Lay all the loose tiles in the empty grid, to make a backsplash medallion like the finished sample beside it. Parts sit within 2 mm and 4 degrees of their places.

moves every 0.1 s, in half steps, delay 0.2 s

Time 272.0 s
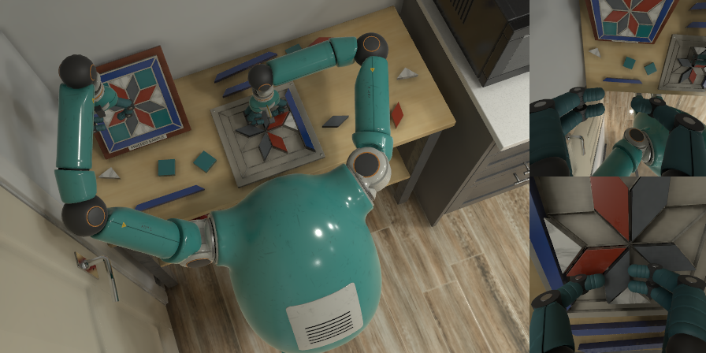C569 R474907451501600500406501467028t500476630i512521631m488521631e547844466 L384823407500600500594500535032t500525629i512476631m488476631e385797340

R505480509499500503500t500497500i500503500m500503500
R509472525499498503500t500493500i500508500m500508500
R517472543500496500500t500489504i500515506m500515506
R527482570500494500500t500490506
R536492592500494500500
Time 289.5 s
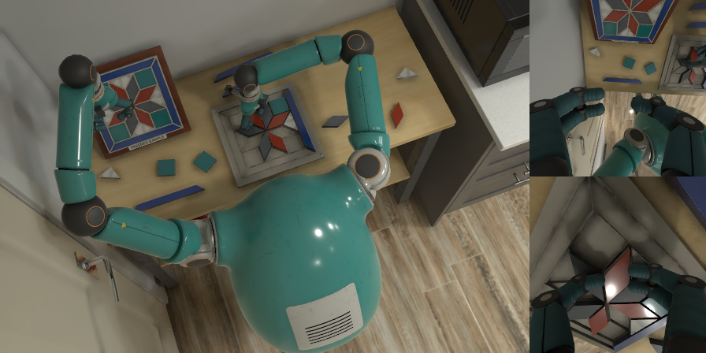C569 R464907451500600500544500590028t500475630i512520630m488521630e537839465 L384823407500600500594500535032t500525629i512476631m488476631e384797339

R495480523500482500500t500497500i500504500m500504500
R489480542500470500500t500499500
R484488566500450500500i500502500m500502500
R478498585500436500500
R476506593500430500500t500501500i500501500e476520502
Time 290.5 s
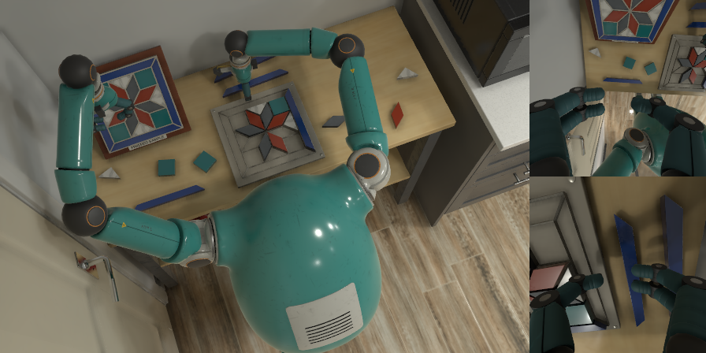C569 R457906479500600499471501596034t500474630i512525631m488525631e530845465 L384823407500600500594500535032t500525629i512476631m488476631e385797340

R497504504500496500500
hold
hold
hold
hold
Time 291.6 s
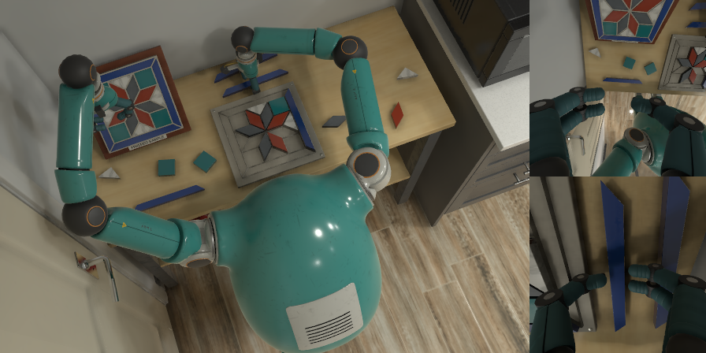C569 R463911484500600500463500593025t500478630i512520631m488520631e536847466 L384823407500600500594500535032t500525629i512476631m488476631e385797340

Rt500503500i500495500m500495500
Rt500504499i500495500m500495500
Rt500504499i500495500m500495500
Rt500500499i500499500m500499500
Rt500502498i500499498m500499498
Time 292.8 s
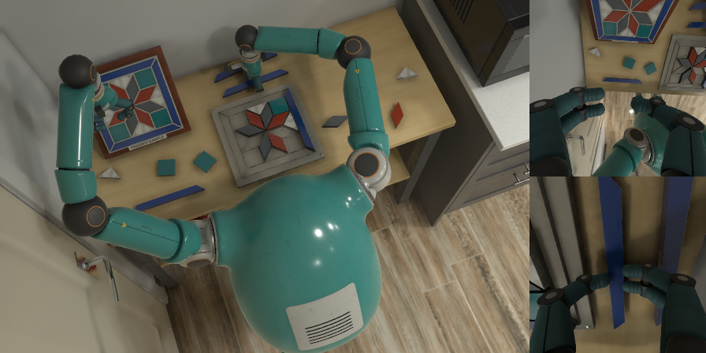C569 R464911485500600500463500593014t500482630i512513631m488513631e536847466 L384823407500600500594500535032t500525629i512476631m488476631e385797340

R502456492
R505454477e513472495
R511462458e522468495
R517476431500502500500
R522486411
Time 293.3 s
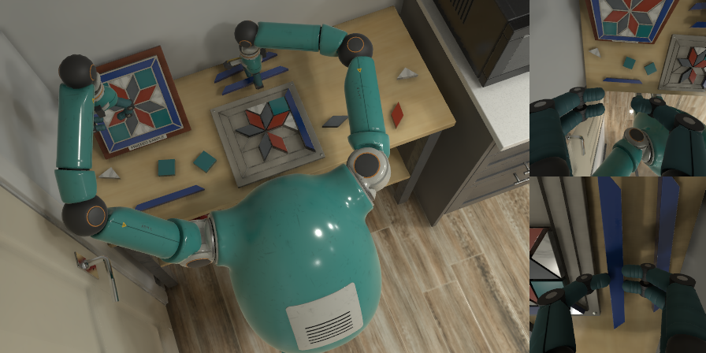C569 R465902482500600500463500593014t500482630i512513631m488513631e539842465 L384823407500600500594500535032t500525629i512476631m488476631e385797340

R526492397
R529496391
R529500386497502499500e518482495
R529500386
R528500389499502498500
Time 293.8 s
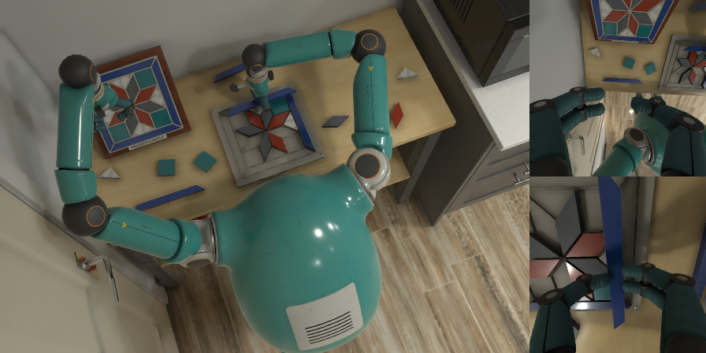C569 R472899456499600501464499593014t500482630i512513631m488513631e546837464 L384823407500600500594500535032t500525629i512476631m488476631e385797340

R528500389
R527502394497502499500
R523504405e477484496
R518510424
R515512444
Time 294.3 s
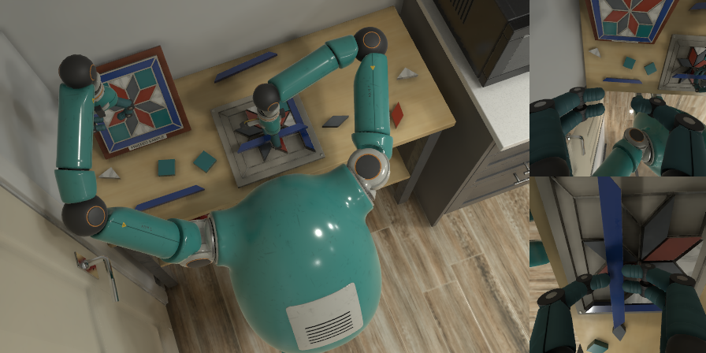C569 R479900427500600500465499594014t500482630i512513631m488513631e543834463 L384823407500600500594500535032t500525629i512476631m488476631e385797340

R508510468
R504506486
R502502495
hold
hold
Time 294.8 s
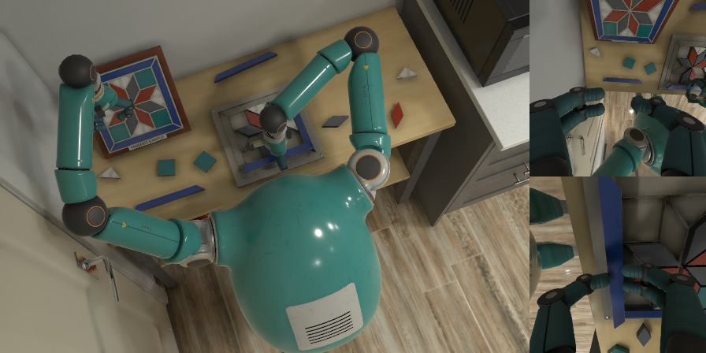C569 R482903416500600500465500594014t500482630i512513631m488513631e539833463 L384823407500600500594500535032t500525629i512476631m488476631e385797340

hold
hold
R498514501500502500500
R498528501
R498526501
R501516502
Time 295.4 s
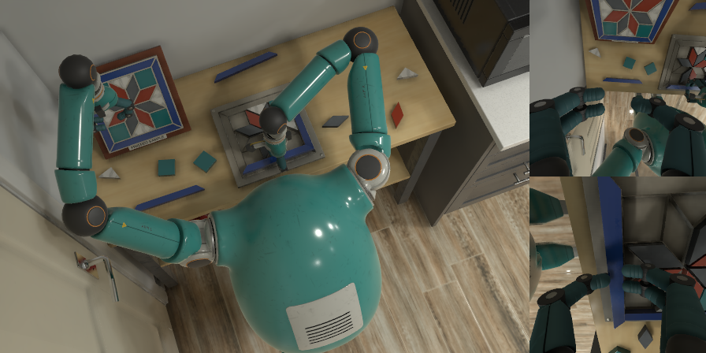C569 R482905416500600500466500594014t500482630i512513631m488513631e538835464 L384823407500600500594500535032t500525629i512476631m488476631e385797340

R500508500
hold
hold
hold
hold
R500500500t500502499i500498499m500498499
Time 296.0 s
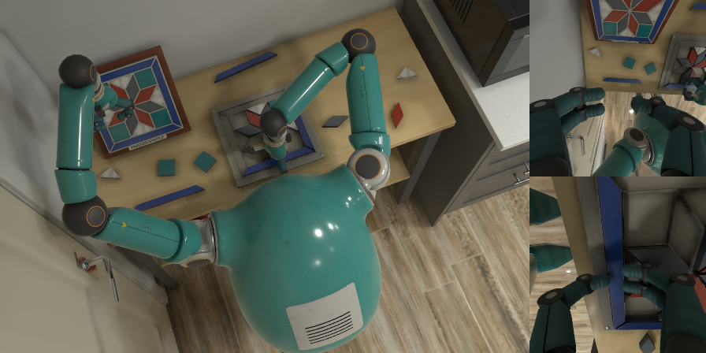C569 R482908416500600500466500594014t500482630i512513631m488513631e538837464 L384823407500600500594500535032t500525629i512476631m488476631e385797340

R501500502t500499500i500499500m500499500
R502492504t500498500i500502500m500502500
R505482509500502500500t500497500i500503500m500503500
R512478526t500495500i500508500m500508500
R523478547502502499500t500492500i500511500m500512500
R538484573500502500500t500494500m500510500
R550492591500504500500t500497500
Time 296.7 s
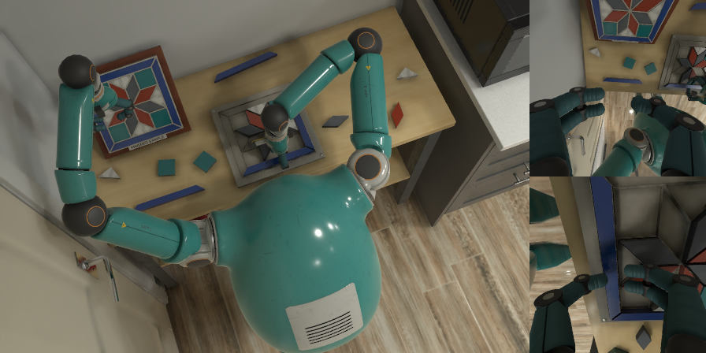C569 R484904422500600500467500594026t500477630i512519631m488519631e546835464 L384823407500600500594500535032t500525629i512476631m488476631e385797340

R563500602500506500500e615506476
R570500603t500500499
R574500598500504500500
R579500594502506499500
R585500588502506499500
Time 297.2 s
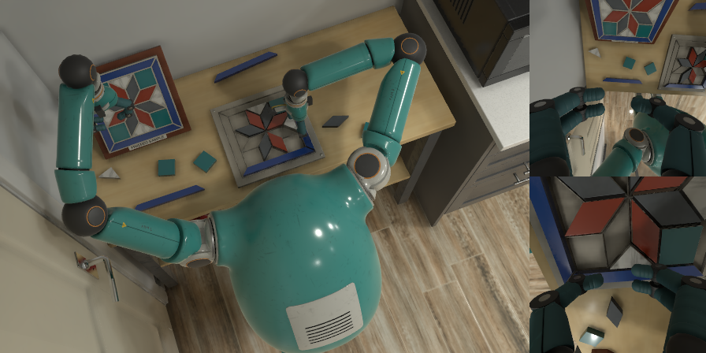C569 R501903448500600499471501596035t500473629i512525631m488526631e575837457 L384823407500600500594500535032t500525629i512476631m488476631e384797340

R588500582503504501500
R591500575503504501500
R595500569502504499500
R600500562499506498500
R604500557500506500500
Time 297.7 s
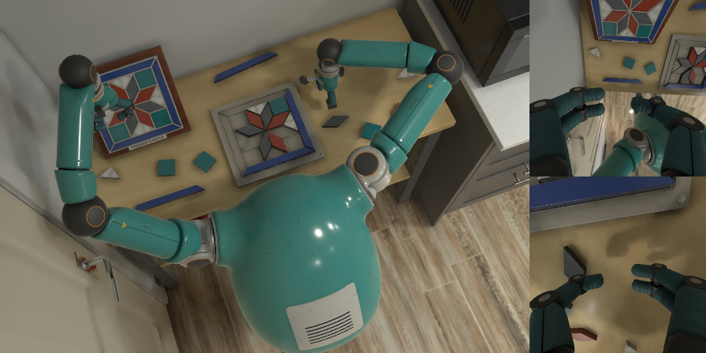C569 R525903470499600500476500597035t500474629i512525631m488526631e595839444 L384823407500600500594500535032t500525629i512476631m488476631e385797340

R609500550502504499500
R614500545502504499500
R617500539502506499500
R620502532
R616508525502504499500
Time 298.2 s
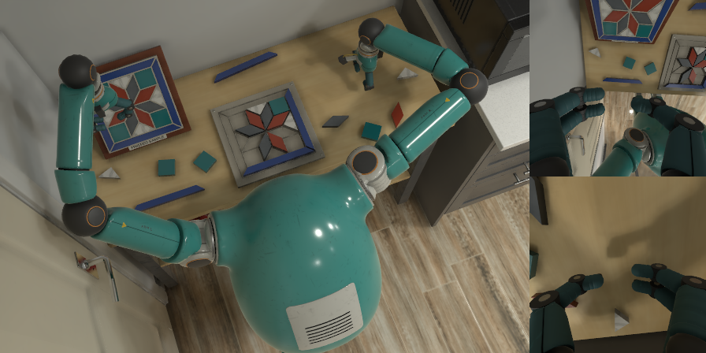C569 R555903483499600500481500598035t500474629i512525631m488526631e607838430 L384823407500600500594500535032t500525629i512476631m488476631e384797340

R609516520500504500500
R589524513499504498500
R567528507
R539522504502502499500
R519514501
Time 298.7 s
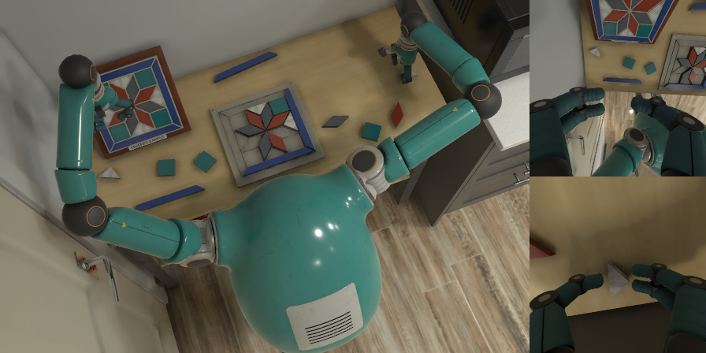C569 R581907488500600500484500599035t500474629i512525631m488526631e612837422 L384823407500600500594500535032t500525629i512476631m488476631e384797340

hold
hold
hold
hold
hold
R499506498t500505500i500494499m500494499
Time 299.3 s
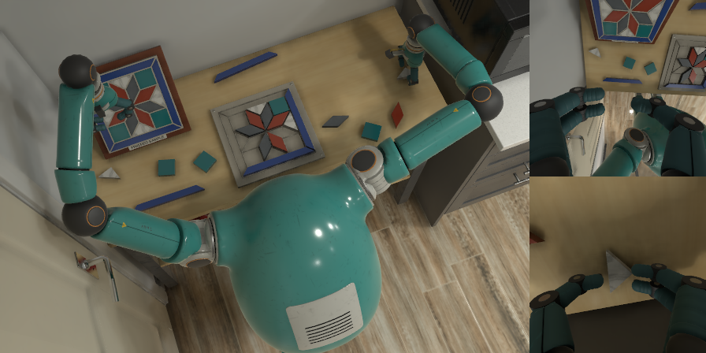C569 R583909488500600500484500599035t500474629i512525631m488526631e613836421 L384823407500600500594500535032t500525629i512476631m488476631e385797340

R499512498
R500510500
Rt500503500i500495500m500495500
R501502502i500495500m500495500
R499502503t500502500i500495500m500495500
Rt500503500i500495500m500495500
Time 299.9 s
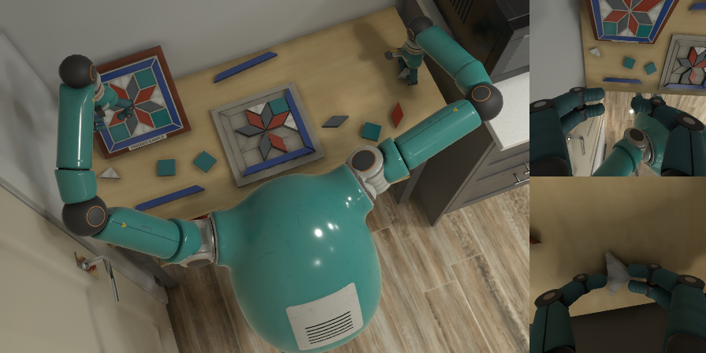C569 R583911488500600500484500599023t500479629i512518630m488519630e612837421 L384823407500600500594500535032t500525629i512476631m488476631e385797340

Rt500501499i500499499m500499499
Rt500503498i500498499m500498499
hold
Rt500505498i500497499m500497499
hold
R500500500
R500494500
R500486500
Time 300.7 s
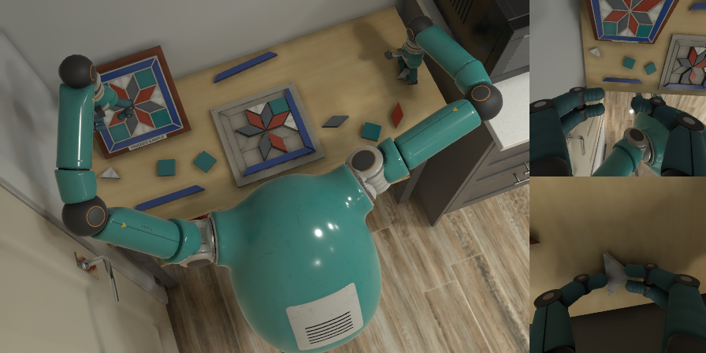C569 R583911488500600500484500599021t500479630i512516631m488517631e612837421 L384823407500600500594500535032t500525629i512476631m488476631e385797340

R497472499
R491462496
R475462488499498498500
R455466479
R428478464498496501500
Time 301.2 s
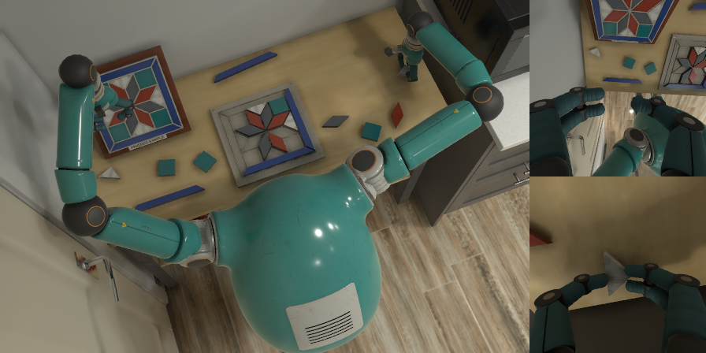C569 R581904487500600500484500599021t500479630i512516631m488517631e613836420 L384823407500600500594500535032t500525629i512476631m488476631e385797340

R406488453498496501500
R392494445500494500500
R385498440500494500500
R385500435498494501500
R385500435498494501500
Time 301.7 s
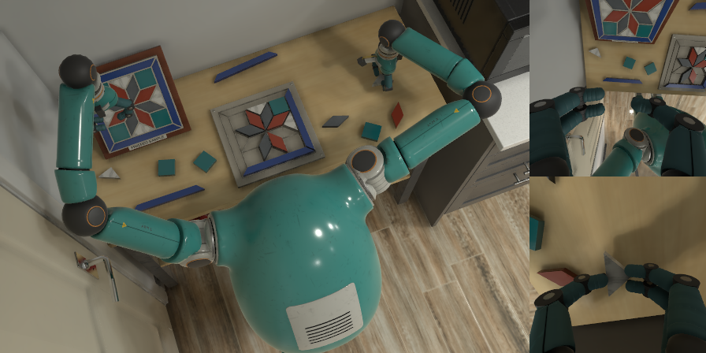C569 R556900474501600501480499598021t500479630i512516631m488517631e611836424 L384823407500600500594500535032t500525629i512476631m488476631e385797340

R387500434498494501500
R388500433498494501500e452510570
R389500431498494501500e437504576
R390500428498494501500
R392500427498496501500
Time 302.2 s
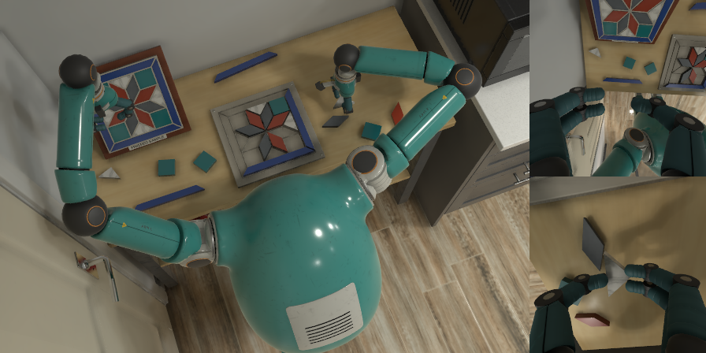C569 R526900456501600500474500596021t500479630i512516631m488517631e598839442 L384823407500600500594500535032t500525629i512476631m488476631e385797340

R392500427498496501500
R394500426498494501500
R395500425500494500500e362498560
R402502426500496500500e362492543
R410506431498496501500
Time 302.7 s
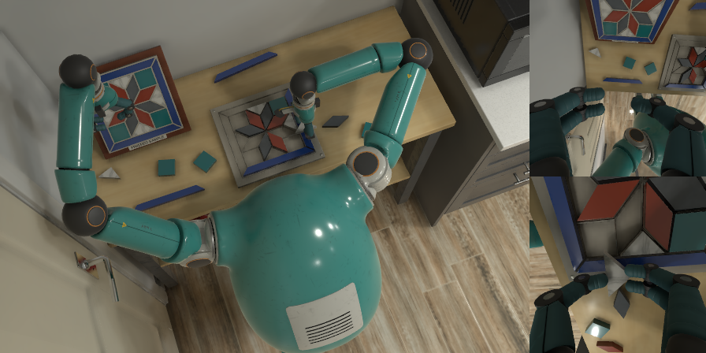C569 R497901436501600500469500595021t500479630i512516631m488517631e567841461 L384823407500600500594500535032t500525629i512476631m488476631e385797340

R429510445499496503500
R451512461499496503500
R471508477
R487506489
R496502497
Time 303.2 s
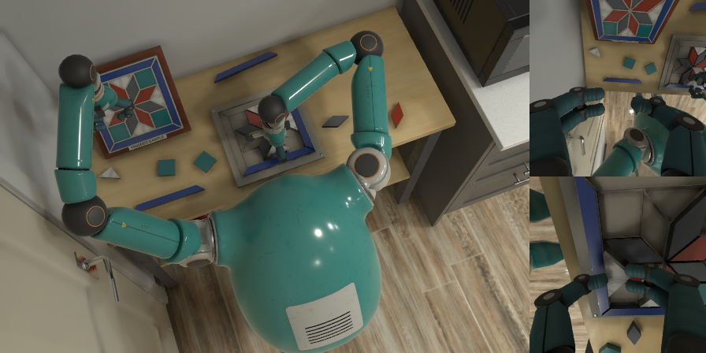C569 R480903423500600500466500594021t500479630i512516631m488517631e542841465 L384823407500600500594500535032t500525629i512476631m488476631e385797340

hold
hold
R500500500
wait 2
R498512501
R499522503
R499522503
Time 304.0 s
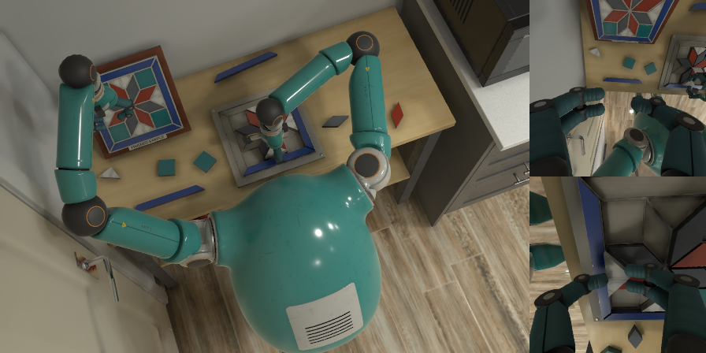C569 R480903422500600500466500594021t500479630i512516631m488517631e541842465 L384823407500600500594500535032t500525629i512476631m488476631e385797340

R500514500
R500508500
hold
R500500500
hold
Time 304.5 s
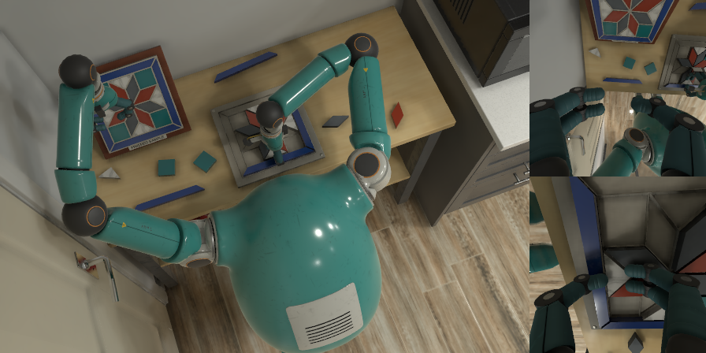C569 R479907423500600500466500594021t500479630i512516631m488517631e541844466 L384823407500600500594500535032t500525629i512476631m488476631e385797340

hold
R500502500t500502499i500498499m500498499
Rt500499500i500499500m500499500
R502494504t500498500i500502500m500502500
R507486508t500497500i500504500m500503500
R518480524502496499500t500495500i500508500m500507500
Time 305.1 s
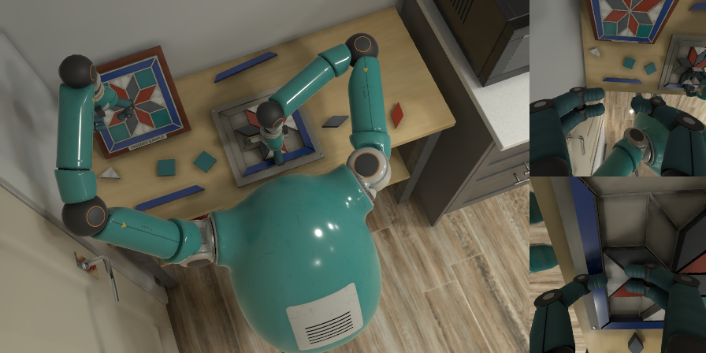C569 R480907423500600500466500594021t500478630i512516631m488517631e541844466 L384823407500600500594500535032t500525629i512476631m488476631e385797340

R533480544502490499500t500491501i500512500m500511500
R554486566500486500500t500493501m500510500
R574494581498482501500
R590498585500478500500
R597500582500476500500t500500499e629494452
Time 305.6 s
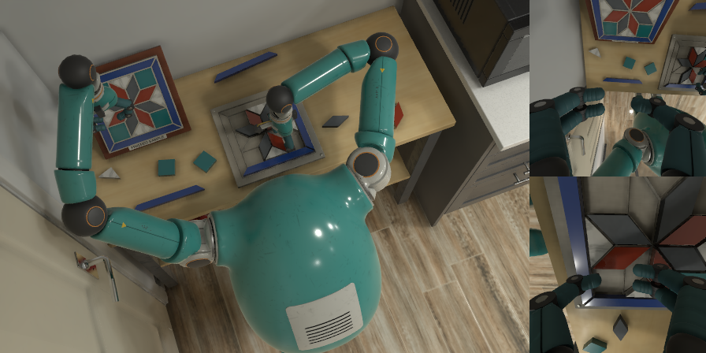C569 R491903437500600500457500590042t500470631i512528631m488528631e561843464 L384823407500600500594500535032t500525629i512476631m488476631e384797340

R603500571500476500500
R606500561500476500500
R609500550502474499500
R612498539502474499500
R616498528502476499500
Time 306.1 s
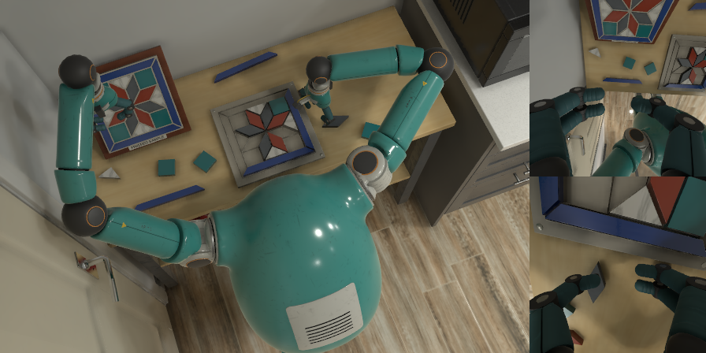C569 R519903455500600500438500579043t500469630i512529631m488530631e593841447 L384823407500600500594500535032t500525629i512476631m488476631e384797339

R619500517500476500500
R623500504500476500500
R624500494502476499500
R621506484502476499500e545474378
R614514479500478500500e533486389
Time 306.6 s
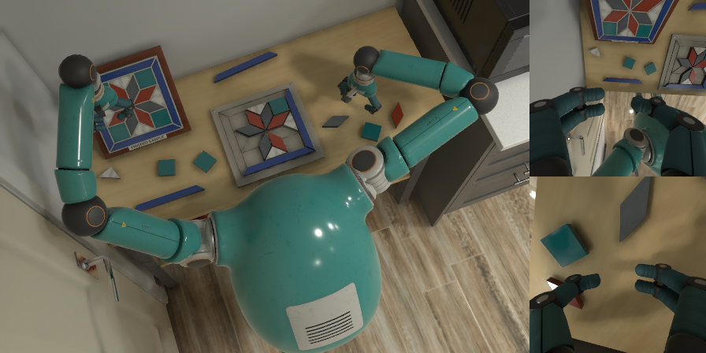C569 R551903459500600500423500563043t500469630i512529631m488530631e613834418 L384823407500600500594500535032t500525629i512476631m488476631e384797340

R593524479500484500500e518488413
R567530481500488500500
R539524488499492498500
R519512494
hold
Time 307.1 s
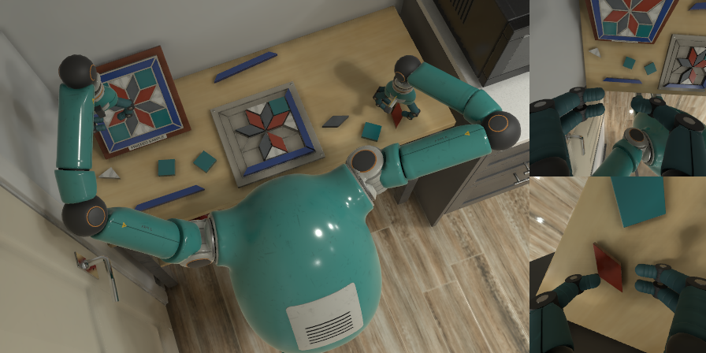C569 R573909454500600500414500552043t500469630i512529631m488530631e618831398 L384823407500600500594500535032t500525629i512476631m488476631e384797340

R502502499
hold
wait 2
R501508502t500506500i500495500m500495500
R503516501500498500500
R501514502i500495500m500495500
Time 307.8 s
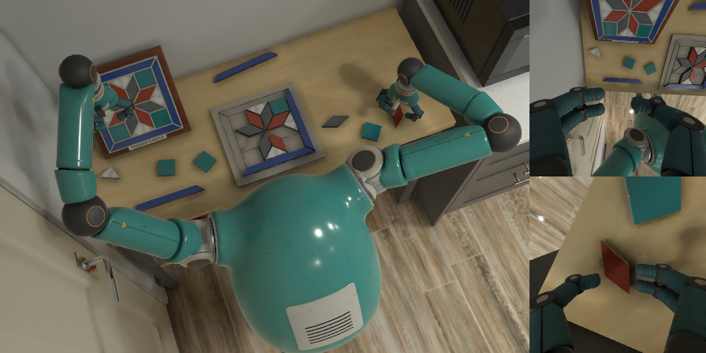C569 R574909453500600500414500552043t500470630i512529631m488530631e618830397 L384823407500600500594500535032t500525629i512476631m488476631e385797340

Rt500503500i500495500m500495500
R498500501i500495500m500495500
R498500501t500497500i500495500m500495500
Rt500498500i500499500m500499500
Rt500501499i500499499m500499499
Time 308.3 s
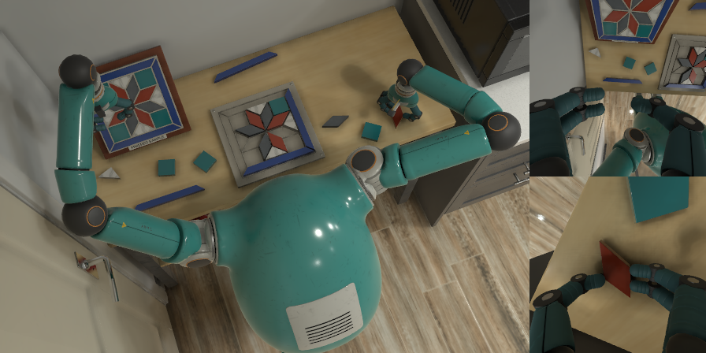C569 R574912454500600500414500551030t500475630i512522631m488522631e618830398 L384823407500600500594500535032t500525629i512476631m488476631e385797340

Rt500504499i500499499m500499499
Rm500498499
R500500500t500504499i500497499m500497499
R500494500
R498486501
R496472500m500497499
R489460501503502501500t500504498
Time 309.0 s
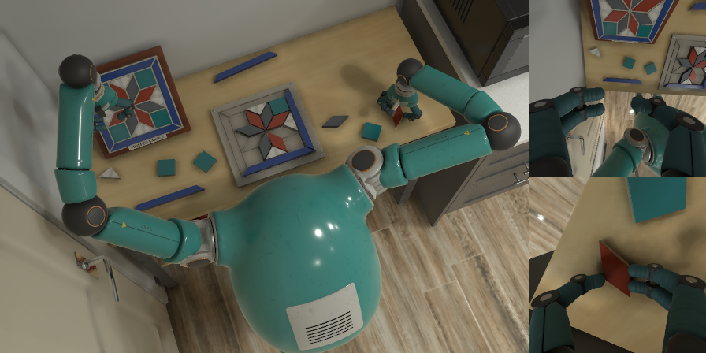C569 R574910454500600500414500551028t500475629i512521631m488521630e618830398 L384823407500600500594500535032t500525629i512476631m488476631e385797340

R471458502503506501500i500497499
R447464504500510500500
R418476504497514499500
R392488502497518499500
R374496498500522500500
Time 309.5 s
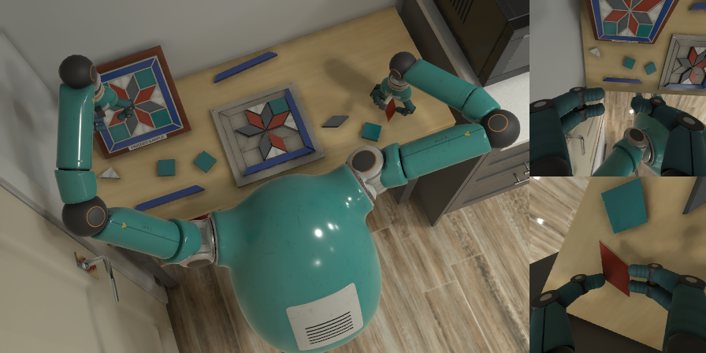C569 R563901454500600500418500557028t500475629i512521631m488521630e617831404 L384823407500600500594500535032t500525629i512476631m488476631e385797340

R367500495500524500500
R367500490500524500500
R367500486500524500500e414528631
R367500482499524503500e399524619
R369500478500524500500e384520609
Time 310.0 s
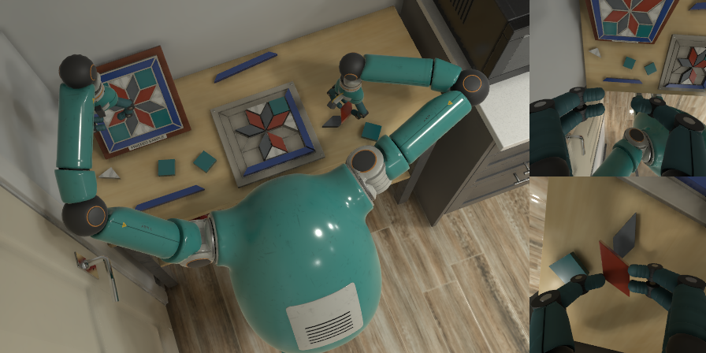C569 R528901452501600500431500573028t500475629i512521631m488521630e601839439 L384823407500600500594500535032t500525629i512476631m488476631e385797340

R370502471500526500500e370520596
R370500466500524500500e359514579
R370500462498524501500e355510561
R375500459501524502500e354502541
R383504457501522502500e363498525
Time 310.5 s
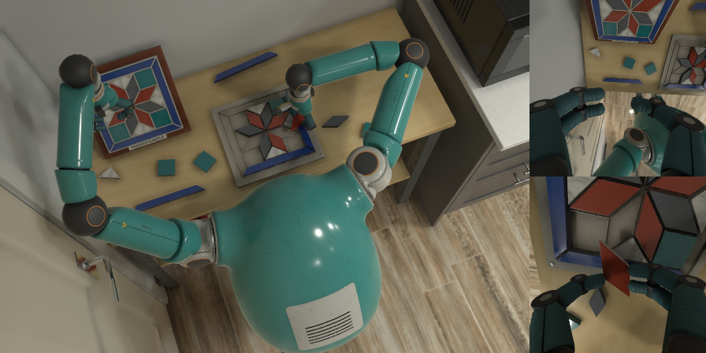C569 R493900444501600500449500586028t500475629i512521631m488521630e565843463 L384823407500600500594500535032t500525629i512476631m488476631e385797340

R392506456501520502500
R415512465500518500500
R439512472498512501500
R465508482499506503500
R485504493
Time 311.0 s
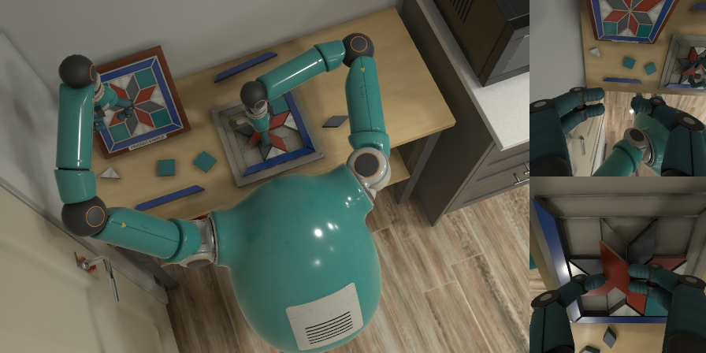C569 R467902434501600500464500593028t500475629i512521631m488521630e535844465 L384823407500600500594500535032t500525629i512476631m488476631e384797340

R495502498501502502500
hold
hold
hold
hold
R502510499
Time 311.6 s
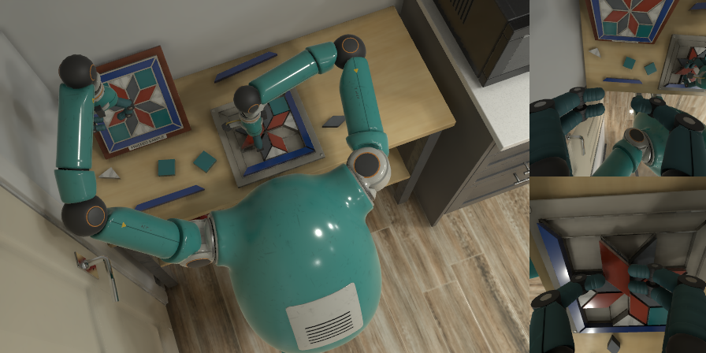C569 R465903433500600501466499594028t500475629i512521631m488521630e532845465 L384823407500600500594500535032t500525629i512476631m488476631e384797339

R502522499500498500500
R502522499
R501512502
R500506500
R500502500
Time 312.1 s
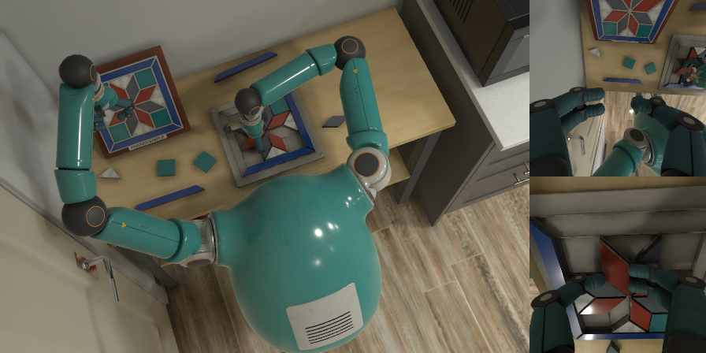C569 R465907433500600501465499594028t500475629i512521631m488521630e532847466 L384823407500600500594500535032t500525629i512476631m488476631e384797339

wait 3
R500502500t500502500i500498500m500498500
R500500500499500498500t500500501i500499500m500499500
R503492501t500498500i500502500m500502500
R508482502t500497500i500504500m500504500
R523472505t500498499i500505500m500505500
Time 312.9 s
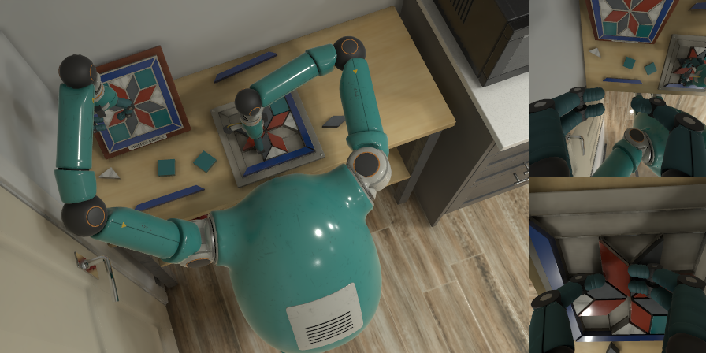C569 R465907433500600500465500594028t500475630i512520631m488520631e532847466 L384823407500600500594500535032t500525629i512476631m488476631e384797339

R541464507
R566460512
R587458518
R601458522e617474484
R607458521e626472472
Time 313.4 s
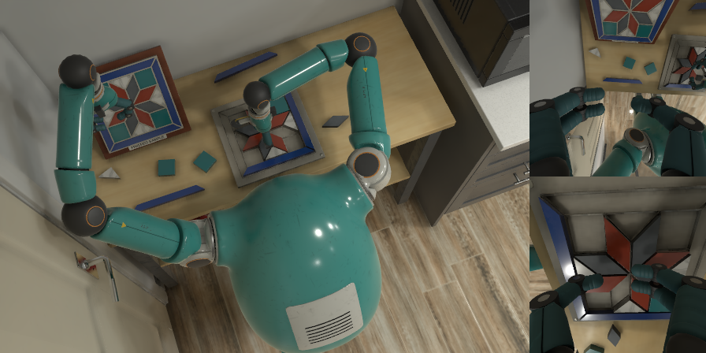C569 R477898435500600500465500594035t500473629i512525631m488525631e548842465 L384823407500600500594500535032t500525629i512476631m488476631e384797339

R609456520e628474460
R607456521
R607458521
R607458521500500500500
R603458521
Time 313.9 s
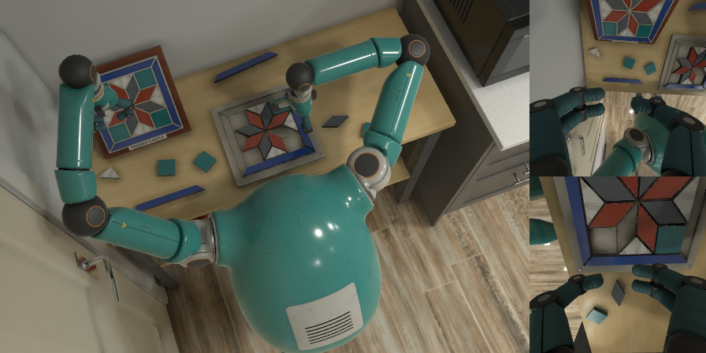C569 R505887441500600500465500594035t500473629i512525631m488525631e582836453 L384823407500600500594500535032t500525629i512476631m488476631e385797340

R593462520
R572472515
R552480512
R532488508
R515494503
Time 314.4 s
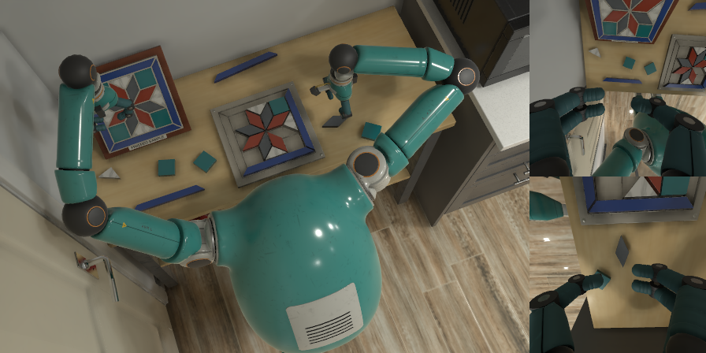C569 R529878446500600500465500594035t500473629i512525631m488525631e603834435 L384823407500600500594500535032t500525629i512476631m488476631e385797340

hold
hold
hold
B497498499
B489493496
